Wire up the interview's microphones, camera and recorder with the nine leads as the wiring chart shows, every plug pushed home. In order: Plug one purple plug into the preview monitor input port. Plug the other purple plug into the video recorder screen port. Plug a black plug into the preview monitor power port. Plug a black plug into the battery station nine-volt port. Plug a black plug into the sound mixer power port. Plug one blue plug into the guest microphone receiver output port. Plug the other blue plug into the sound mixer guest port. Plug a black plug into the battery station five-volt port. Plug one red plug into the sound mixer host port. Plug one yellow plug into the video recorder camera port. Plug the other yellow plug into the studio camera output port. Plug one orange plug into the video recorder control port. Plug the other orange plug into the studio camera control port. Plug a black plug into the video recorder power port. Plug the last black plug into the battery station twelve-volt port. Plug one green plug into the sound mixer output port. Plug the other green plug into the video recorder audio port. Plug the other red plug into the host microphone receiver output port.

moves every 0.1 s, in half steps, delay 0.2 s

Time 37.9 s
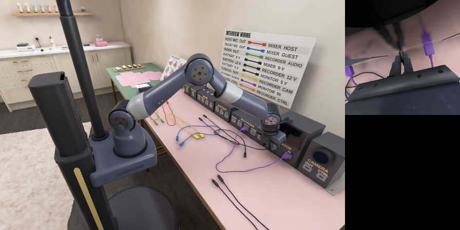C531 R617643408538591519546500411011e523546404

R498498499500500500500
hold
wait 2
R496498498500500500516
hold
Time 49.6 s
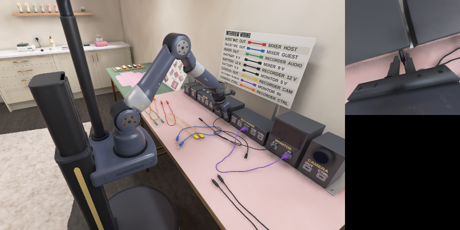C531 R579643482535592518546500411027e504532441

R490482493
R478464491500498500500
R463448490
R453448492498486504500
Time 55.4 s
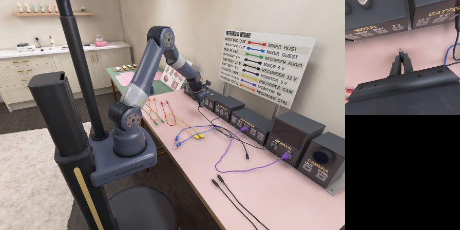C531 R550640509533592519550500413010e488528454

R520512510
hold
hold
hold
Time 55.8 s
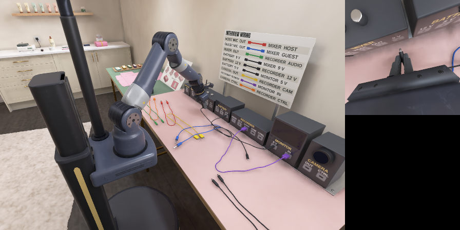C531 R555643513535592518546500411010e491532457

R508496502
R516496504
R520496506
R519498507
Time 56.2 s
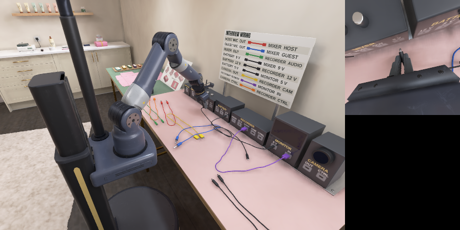C531 R556643513535592518546500411010e492533457

R519498507
R517498506
R515498505
R516498508
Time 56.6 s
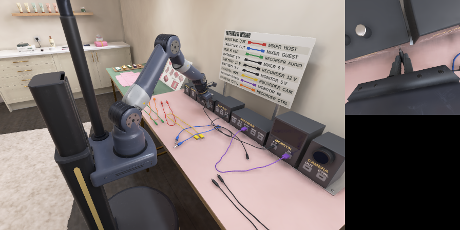C531 R560643515534592518546500411010e494535458

R516498508
R514498507
R511498505
hold
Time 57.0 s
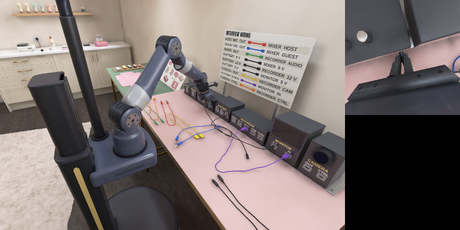C531 R562643516534592517546500411010e496536459

hold
R502498501
R495498497
hold
hold
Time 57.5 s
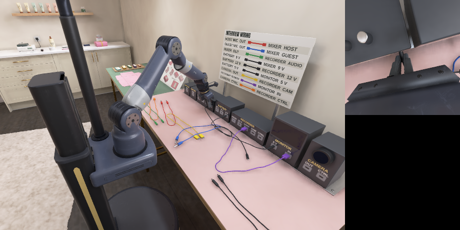C531 R562643516535592518546500411010e495536459

R496498495500500500519
hold
hold
hold
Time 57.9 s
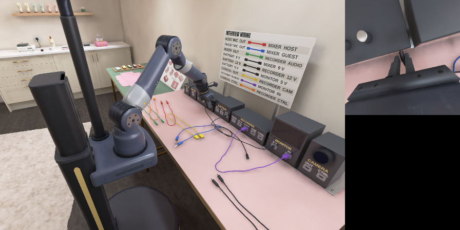C531 R562643516535592518546500411025e495536459

R497496496
R492484494
R486470488
R472454475500502500500
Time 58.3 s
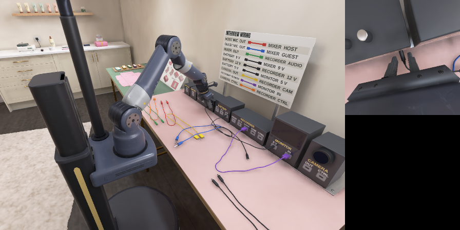C531 R561642515535592518546500411029e494535458

R462444460499506502500
R456452441497526505500
R456472428498548508500
R461488426497560510500
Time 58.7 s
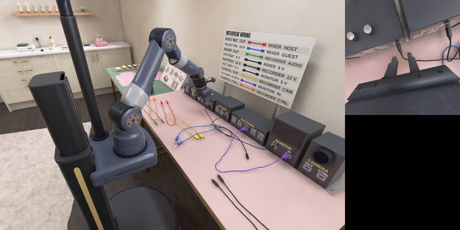C531 R554632507535593515538500408029e487525451

R466496431499564511500
R469502437499564511500
R468502439500564509500
R468502439500564509500
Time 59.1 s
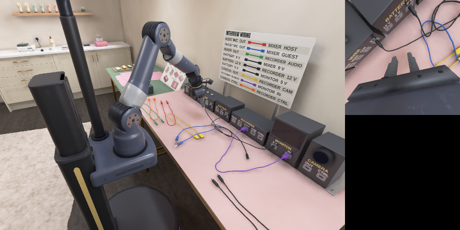C531 R546630493531595499494501400029e483521447

R468500439503564508500
R468502439504566506500
R468502439502566505500
R468502439500564504500
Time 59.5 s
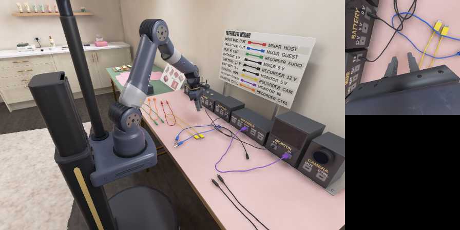C531 R539631480523597487447501415029e481519443

R468502439501564503500
R469502442500564500500
R467502441498564499500
R467500441496564500500
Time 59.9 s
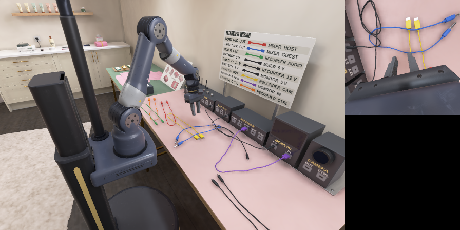C531 R532632467513597479414500449029e479517439

R467502441494564499500
R469504442491562500500
R467504441491562500500
R467506442490564502500
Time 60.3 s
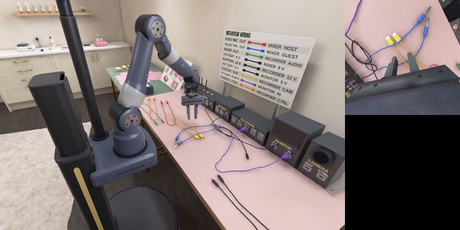C531 R525632454501596472400500495029e479515435

R466510444489564503500
R466516444489564503500
R466518447491560504500
R466524444490556506500
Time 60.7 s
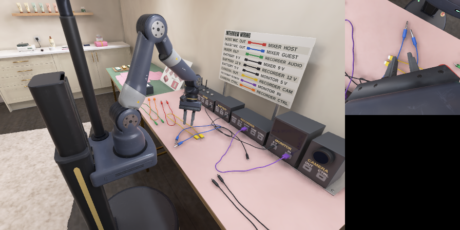C531 R518635442485593468410500543029e481515432

R467528442492548507500
R472528450495530504500
R479522462497512501500
R489514478
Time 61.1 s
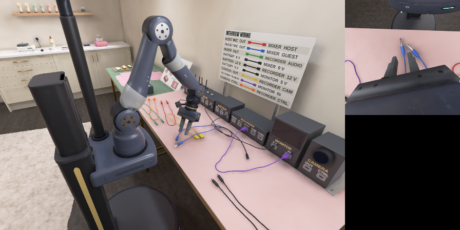C531 R511640431470591471429500571029e487517429

R495504493
hold
hold
hold
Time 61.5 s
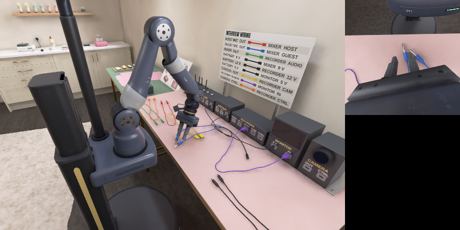C531 R509642428470591470430500572029e487517428

hold
R501500498
R503500499
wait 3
R497518501500496500500
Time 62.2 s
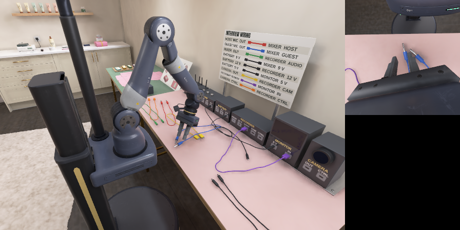C531 R509642428470591470430500572029e487517428

R494536504500492500500
R495542504500492500500
R497538501
R498530499
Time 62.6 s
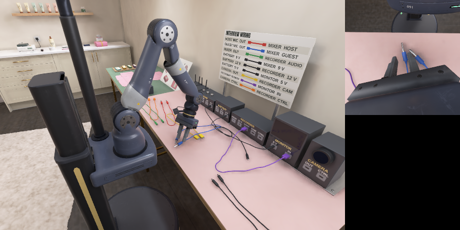C531 R509648429471591469427500568029e492520431

R500518500
R500510500
R500506500
hold
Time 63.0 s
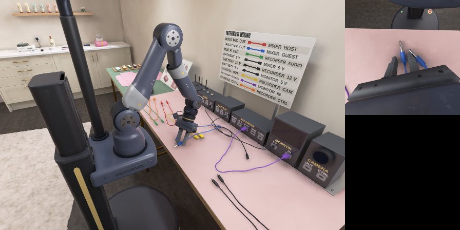C531 R509653429471591469427500568029e495523433

hold
R499502497500500500471
hold
hold
hold
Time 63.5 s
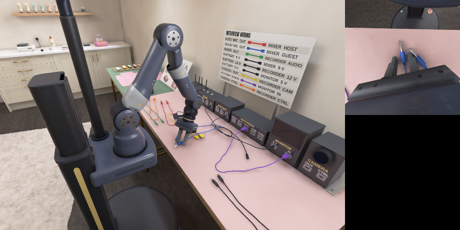C531 R509653429471591469427500568024e496523433

hold
hold
hold
hold
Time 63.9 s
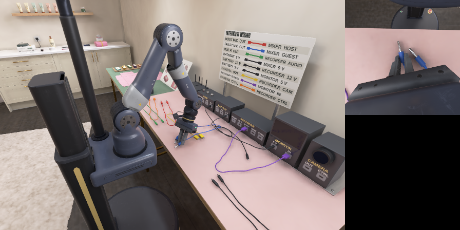C531 R509653429471591469427500568012e496523433

R500484509
R502466523500498500500
R505454552500486500500
R509454574500472500500
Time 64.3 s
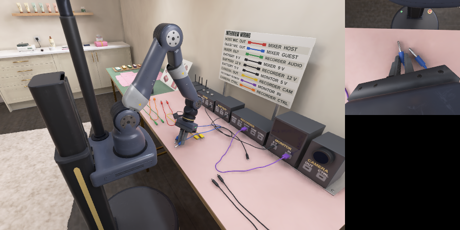C531 R509651431471591469427500568012e493521433

R510460577500456500500
R511468571502444501500
R511474566502440501500
R511478566500438500500
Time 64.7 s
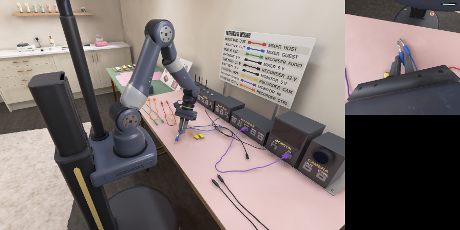C531 R511642446480591462412500547013e484519440

R512480569500438500500
R513482572500438500500
R514486570500440500500
R513488572500438500500
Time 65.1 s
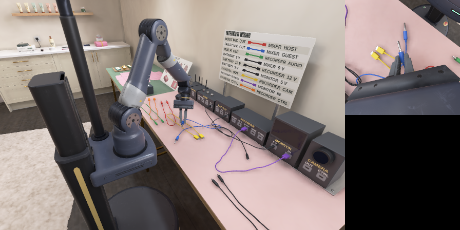C531 R514637461499590457400500503013e478519447

R512490573503438499500
R512492573503438499500
R512496573500438500500
R513496576500438500500
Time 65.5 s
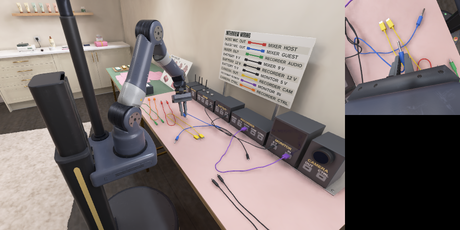C531 R517635477518590462410500457013e474520452

R512496578502438501500
R510498577502438501500
R510498577501438498500
R509498579503438499500
